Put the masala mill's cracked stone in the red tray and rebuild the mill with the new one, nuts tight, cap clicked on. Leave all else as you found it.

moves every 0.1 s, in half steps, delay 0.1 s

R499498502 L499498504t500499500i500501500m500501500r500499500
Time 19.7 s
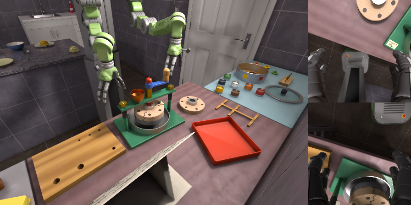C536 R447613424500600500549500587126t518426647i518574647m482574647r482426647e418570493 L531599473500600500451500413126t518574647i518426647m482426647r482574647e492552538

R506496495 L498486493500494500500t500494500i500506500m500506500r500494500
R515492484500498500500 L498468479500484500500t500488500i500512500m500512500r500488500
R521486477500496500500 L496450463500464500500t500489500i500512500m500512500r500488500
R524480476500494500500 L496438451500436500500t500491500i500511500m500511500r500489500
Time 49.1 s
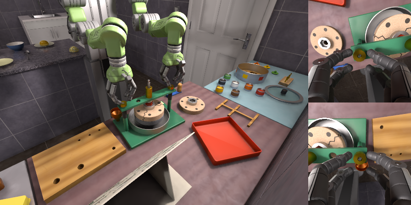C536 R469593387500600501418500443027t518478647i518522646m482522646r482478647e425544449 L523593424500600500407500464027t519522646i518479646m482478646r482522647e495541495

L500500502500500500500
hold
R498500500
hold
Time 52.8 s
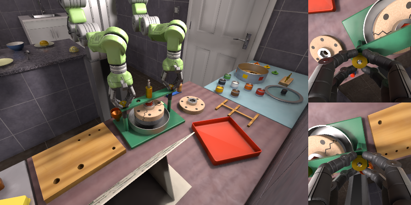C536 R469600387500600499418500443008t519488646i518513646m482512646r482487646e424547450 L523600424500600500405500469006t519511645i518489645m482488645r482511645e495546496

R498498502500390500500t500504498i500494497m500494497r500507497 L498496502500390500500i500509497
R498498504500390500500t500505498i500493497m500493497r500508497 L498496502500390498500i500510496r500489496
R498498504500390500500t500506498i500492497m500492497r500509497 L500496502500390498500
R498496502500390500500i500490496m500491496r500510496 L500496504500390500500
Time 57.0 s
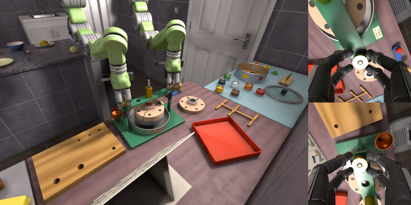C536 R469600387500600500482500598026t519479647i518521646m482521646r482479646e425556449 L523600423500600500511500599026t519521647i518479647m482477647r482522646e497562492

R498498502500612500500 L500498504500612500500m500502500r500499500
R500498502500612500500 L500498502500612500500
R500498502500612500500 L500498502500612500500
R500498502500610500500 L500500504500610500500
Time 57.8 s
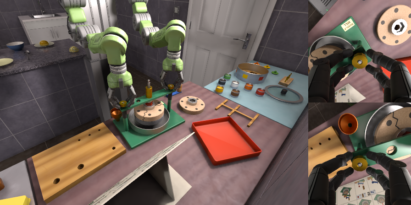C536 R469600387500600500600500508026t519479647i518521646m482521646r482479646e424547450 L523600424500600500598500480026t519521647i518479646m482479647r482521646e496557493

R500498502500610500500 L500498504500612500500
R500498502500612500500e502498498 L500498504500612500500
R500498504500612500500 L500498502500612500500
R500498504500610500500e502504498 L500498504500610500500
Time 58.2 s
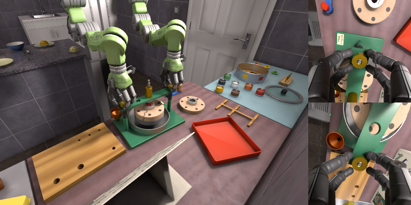C536 R469600387500600501573500432026t519479647i518521646m482521646r482479646e424545450 L523600423500600500550500413026t519521647i518479646m482479647r482521646e496554494

R500498504500612500500 L498498504500610500500
R498500504500612500500e502500498 L498498504498610500500e500492500
R498498502498610500500 L498498504498612500500
R498498502498610502500e504504496 L500498502500612500500e500478500
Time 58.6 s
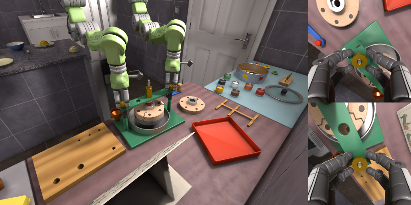C536 R469600387501600500499500400026t519479647i518521646m482521646r482479646e424544450 L523600424500600500470500405026t519521647i518479646m482479647r482521646e495551495

R500498504500612500500e504510496 L500498502500610500500e502482496
R500500504500612500500 L500498502500612500500
R498498502500612500500e502500496 L500500504498612500500
R500496502500612500500 L500498504498612500500
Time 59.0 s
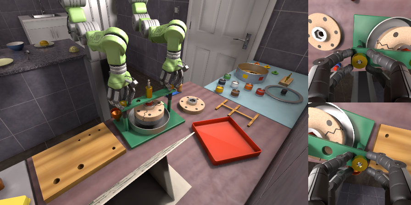C536 R469600387500600500433500426026t519479647i518521646m482521646r482479646e424545450 L523600423500600500414500449026t519521647i518479646m482479647r482521646e495548495

R498498504500612500500e504502498 L500498504500610500500
R500498504498586500500 L498498502500586500500
R500498502498542500500 L498498502500542500500
R500498502500512500500 L500500504500512500500
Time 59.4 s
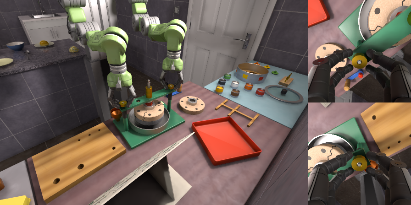C536 R469600387500600499401500487026t519479647i518521646m482521646r482479646e424545450 L523600424500600500401500516026t519521647i518479646m482479647r482521646e495545496

L500498504
hold
hold
R498498504
hold
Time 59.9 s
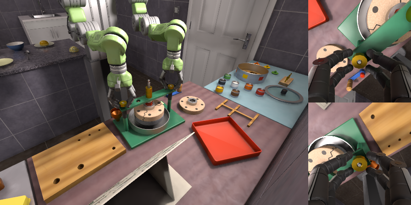C536 R469600387500600500401500488026t519479647i518521646m482521646r482479646e424544450 L523600424500600500401500517026t519521647i518479646m482479647r482521646e495545496

R498498504
hold
hold
R500498504500494500500t500503500i500498500m500498500r500502500 L500498502500494500500t500497500i500502501m500503500r500498500
R500498504500488500500t500505500i500493500m500493500r500508500 L500498502500488500500t500495500i500507501m500505500r500492500
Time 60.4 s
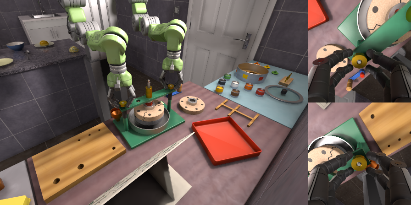C536 R469600387500600500401500488026t519479647i518521646m482521646r482479646e424544450 L523600424500600500401500517026t519520647i518479646m482479647r482521646e495545496

R500498502500486500500t500505500i500490500m500490500r500510500 L500498502500486498500t500495500i500510500m500505500r500490500
R500498502500486500500t500505500i500496500m500496500r500505500 L498498504500486500500t500495500i500506500m500505500r500495500
R498496502500486500500t500505500i500496500m500496500r500504500 L498500504500486500500t500495500i500505500m500505500r500496500
R498498502500480500500t500501499i500498499r500502499 L500500504500480500500t500499499i500502499m500502499r500498499
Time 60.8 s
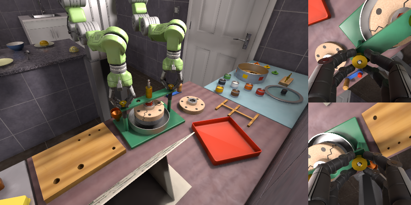C536 R469600387500600500403500477014t519485647i518515647m482514646r482486647e424545450 L523600424500600500400500506012t519514647i518486647m482485647r482514647e495545496

R500498502500446500500t500504498i500493497m500494498r500507497 L500498502500446500500t500497498i500507497m500506497r500493497e502496498
R500498504500410500500t500503498i500494498m500495498 L500498502498410500500t500493497i500511495m500511495r500488495
R500498504500394500500t500504499i500494498m500495498r500507498 L498498502498394500500i500511495
R498498504500390500500t500504498i500493497m500494497r500508497 L498496504500390500500t500494497i500511495m500511495r500488495
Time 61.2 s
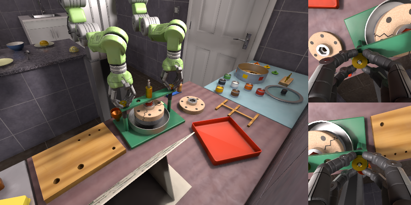C536 R469600387500600500424500435010t519487646i518513646m482512646r482488646e424547450 L523600424500600500409500459005t519511645i518490646m482488645r482511646e495547496

R498496504500390500500t500505498i500491497m500492497r500509497 L500496504500390500500m500511496
R498498504500390500500i500490496m500491496r500510496 L500498502500390500500t499494498i500512495m500511496r500487495
R500496504500390500500t500506498i500489496m500490496r500511496 L498496502500390498500
R500496504500390498500 L498496502500390498500r500488495
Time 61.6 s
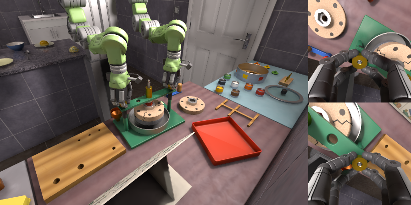C536 R469600387500600500486500401008t519488645i518512646m482511645r482490646e424550450 L523600424500600500458500409004t519510645i518490645m482488645r482511646e495550495

R500496502500390498500 L498496502500390500500m500511496
R500498504500388500500r500510495 L500498504500388500500m500512495r500488495
R500498504500390500500 L498498504500390500500
R500498504500390500500 L498498502500390500500
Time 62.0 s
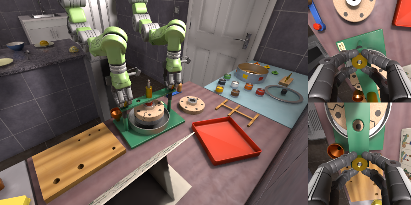C536 R469600387500600500563500423007t519489645i518512646m482511645r482490646e425553449 L523600424500600501538500408004t519510645i518490645m482488646r482510646e496553494

R498496504500390500500 L498498502500390500500
R500496504500388500500 L498498502500388500500
R500498504500388500500 L498498502500388500500
R498498504500390500500 L500498502498390500500
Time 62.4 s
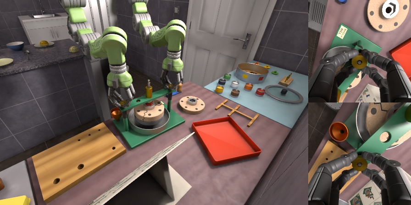C536 R469600387500600500600500505007t519489645i518512646m482511645r482490645e425558448 L523600424500600501597500476004t519510646i518490645m482488645r482510646e496557493

R498498504500390500500 L500498502498390500500
R498498504500390500500e504500498 L500498502500390500500
R498498504500390500500 L500498502500390500500
R498498504500390500500e502494498 L500498502500390500500
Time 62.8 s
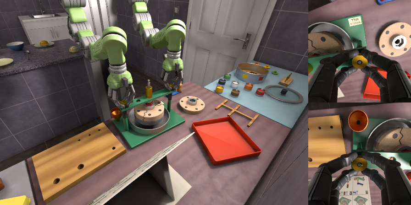C536 R469600387501600500565499576007t519489645i518511646m482511645r482490645e426559448 L523600424500600500584500555004t519510646i518490645m482489645r482510646e496561493

R498498504500388500500 L500498502500390500500
R498498504498390500500e502498498 L500498502500390500500e504502494
R498498504498390500500 L500498502500388500500
R498498504500390500500e502494498 L500498504500390500500
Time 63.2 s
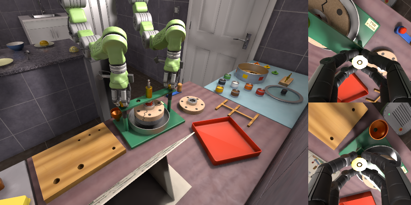C536 R469600387500600500498500600007t519488646i518511645m482510645r482489645e426559448 L523600424500600500527500596004t519510646i518491645m482489645r482511646e497562492

R498498502500390500500 L500498504500390500500t500493497m500511496r500487495
R498498502500388500500e502500498 L500498504498390500500e504504498
R498498502500388500500 L500498502498390500500
R498498504500396500500 L498498504500396500500
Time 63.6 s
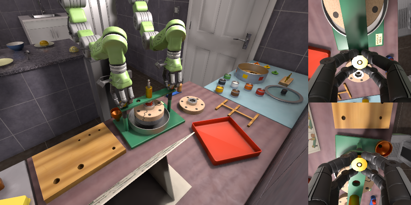C536 R469600387500600500419500558007t519488646i518511645m482510645r482489645e426559447 L523600424500600500439500579004t519510646i518491645m482489646r482511646e497564492

R498498502500436500500 L498498504500434500500
R500498502500476500500 L498498502500476500500
Rt499504498i500492497m500493497r500509497
Rt499503498i500493497m500495498r500508497
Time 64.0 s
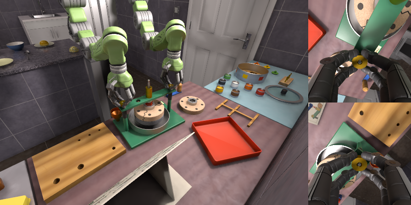C536 R469600387500600500403500522007t519488646i518511645m482510645r482489645e426560447 L523600424500600500413500549003t519510645i518491645m482489646r482511646e497564491

R498498502500502500500i500494497r500507497 Lt500495498i500509497m500508497r500490496
R498498504500506500500t500500499i500498498m500499499r500503498 L500498504500506500500t500498499i500503499m500503499r500496499
R500498504500512500500t500496500i500504500m500505500r500496500 L500498504500512500500t500501500i500499500m500499500r500501500
R500498502500514500500t500493501i500509501m500510501r500491501 L498500504498514500500t500501500m500499500r500501500
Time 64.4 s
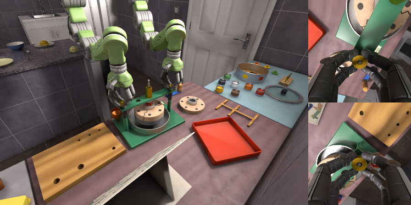C536 R469600387500600500403500525009t519486645i518512645m482511645r482489645e426560447 L523600424500600500414500552005t519511646i518490646m482489646r482512647e497564491

R500498502500520500500t500493502i500509502m500510502r500490502 L498500504498522500500t500502500i500498500m500498500r500501500
R498498504498554500500i500509501r500491501 L498500504500556500500t500503500m500497500r500502500
R498498504498592500500i500504501m500503501r500496501 L500500502500590500500t500507500i500494500m500494500r500506500
R498498502500608500500i500501500r500499500 L500498502500608500500t499510501i500491500m500491501r500509500
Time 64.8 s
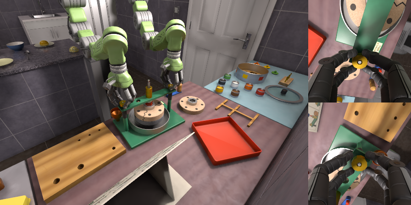C536 R469600387500600500416500554026t519479647i518521646m482521647r482479647e426558448 L523600424500600500434500576009t519513645i518488646m482487646r482514646e497563492

R500498502500612500500r500501500 L498498504500612500500i500489500m500489501r500509500
R500498502500612500500i500499500 L498498504500612500500t499503501i500495501m500496501r500504500
R500498504500610500500 L500498504500612500500
R498498504500610500500t500500499 L500496502500610500500r500499500
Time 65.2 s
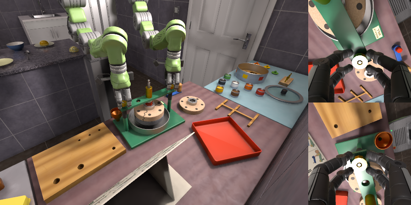C536 R469600387500600500483500599026t519479647i518521647m482521647r482479647e425553449 L523600424500600500512500599027t518521647i518478646m482478647r482522646e497561492

R498498504500612500500 L500498504500610500500i500501500m500501500
R500498502500612500500 L498498504500612500500
R500498502500610500500e502486498 L500498504500612500500e502492500
R500498502500610502500 L498498502500612500500
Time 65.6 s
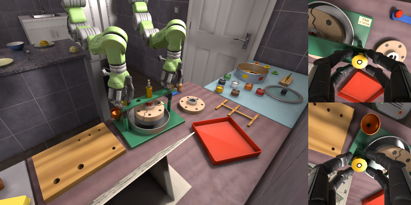C536 R469600387500600500561500579026t519479646i518521647m482521647r482479647e424549449 L523600424500600500581500558026t518521647i518479647m482479647r482521646e496559493

R500498502500612500500 L500498502498612500500
R500498502498612500500 L500498504500610500500
R498498504500610500500 L500498504500610500500
R498498504500610500500e502496498 L498498502500612500500
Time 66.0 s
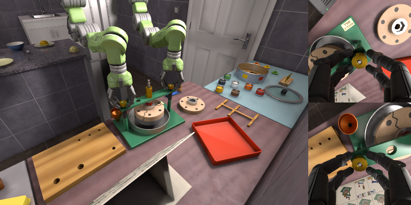C536 R469600387500600500600500508026t519479646i518521647m482521647r482479647e424545450 L523600424500600501598500479026t518521647i518479647m482479647r482521646e496556493

R498498504500612500500 L498500504500612500500
R500500504500612500500e502500498 L498498504500612500500e498492500
R500498502500612500500 L500498504498612500500
R498498502500612500500e504502496 L500498502498610500500
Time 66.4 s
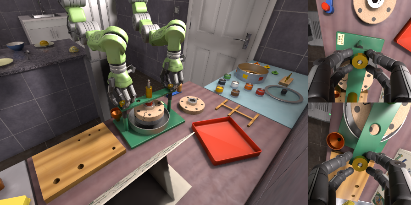C536 R469600387500600500580500440026t519479646i518521647m482521647r482479647e424545450 L523600424500600501559501419026t518521647i518479647m482479647r482521646e496554494

R498496502500612500500 L500498502500610500500
R498498504500612500500e502504498 L500498504500612500500
R500498504500612500500 L498498504500612500500
R500500504500612500500e504502498 L498498504500612500500
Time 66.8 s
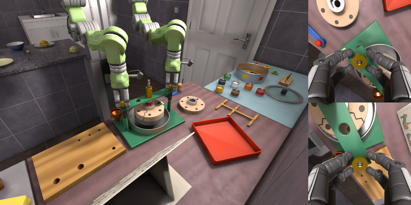C536 R469600387500600500509500400026t519479646i518521647m482521647r482479647e424544450 L523600424500600501480501402026t518521647i518479647m482479647r482521646e496551494

R500498502498610502500 L498498502500612500500
R500498502498610502500e504506496 L500498502498610500500
R500498502500612500500 L500498504498610500500
R498498502500612500500e502500498 L500498504500612500500
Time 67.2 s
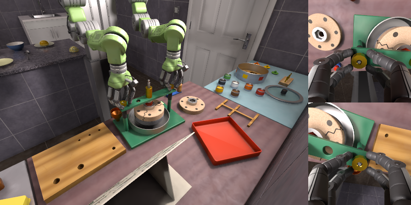C536 R469600387500600500425500434026t519479646i518521647m482521647r482479647e424544450 L523600424500600500409500458026t518521647i518479647m482479647r482521646e495547496

R498498502500604500500 L500498502500604500500
R498500504498566500500e502510498 L500500502500566500500e502478500
R500498504498524500500
R500498504
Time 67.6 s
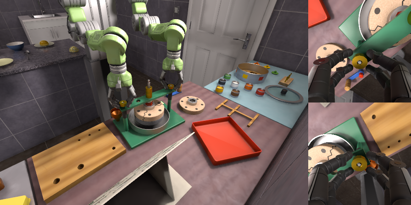C536 R469600387500600500401500487026t519479646i518521647m482521647r482479647e424545450 L523600423500600500401500516026t518521647i518479647m482479647r482521646e495544496

hold
Rt500502500i500497500m500496500r500503500 Lt500497500i500503500m500503500r500498500
R498498502502494500500t500508500i500495500m500494500r500506500 L498498504500494500500t500495500i500505500m500506500r500492500
R498498502502488500500t500510500i500495500 L498496504500488500500t500495500i500505500r500490500
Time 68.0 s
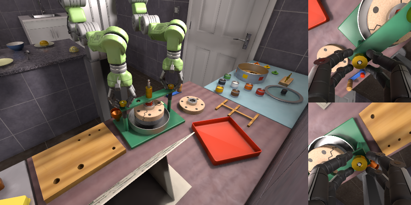C536 R469600387500600500401500487021t519482646i518519647m482518647r482481647e424545450 L523600424500600500401500515021t518518647i518481647m482481647r482519646e495543496

R500498502500486500500t500504500i500495500m500494500r500506500 L498496504498486500500t500495500i500505500m500506500r500495500
R500498502500486500500t500499500i500495500m500495500r500506500 L500498504498486500500t500495500i500505500m500506500r500496500
R498498504500486500500t500501500i500498500m500498500r500502500 L500498504500486500500t500499499i500502499m500502499r500498499
R498498504500480500500t500505499i500495498m500495498r500505498 L500498502500480500500t500497498i500506497m500506497r500493497
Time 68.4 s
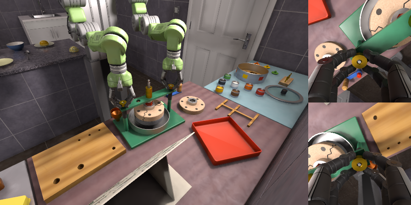C536 R469600387500600501403500477013t519485646i518514647m482513647r482486647e424545450 L523600424500600499400500506012t518514647i518486647m482486647r482513647e495544496

R500498504500446500500t500507498i500494497m500493496r500507496 L500498502500446500500t500493496i500510495m500510495r500489495
R500498504500410498500t499507497i500493496m500492496r500508496 L500498504500410500500r500490496
R498498502500394498500t499506497i500492496m500492496r500509496 L500496502500394500500t500494498i500506498m500508497r500492497
R498496502500390500500t499507497i500491496m500491496r500509496e506524494 L498496504500390500500t500494498i500506498m500509497r500491497e504506494
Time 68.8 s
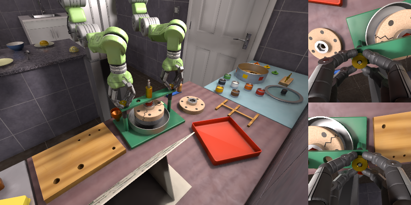C536 R469600387500600501431501428008t519489646i518513645m482511645r482489646e424548450 L523600424500600500413500450009t518513645i518488645m482488646r482511645e495547496

R500496504498388500500i500490496m500490496r500510496 L498496504500388500500t500493498i500508497m500510496r500490496
R500496504500388500500t499508497i500490496m500490496r500511496 L500496504500388500500i500509497m500511496r500489496
R498496504500390500500 L500496504500390500500t500493497
R498496504500390500500r500510496 L500496504500390498500
